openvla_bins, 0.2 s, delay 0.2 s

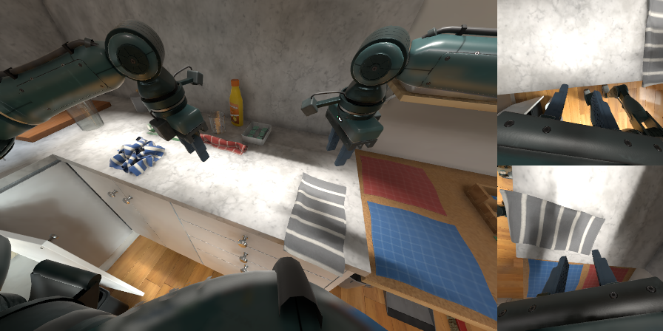R 212 -30 403, 12 60 79, -11 -78 61, 40. L -123 -33 395, 15 60 78, 77 42 -47, 40. Base. Head 12 42. Camera 1359, 0 -74 -67

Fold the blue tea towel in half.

137 134 121 134 134 137 93 118 122 130 132 127 133 93 128 128 128 128 128
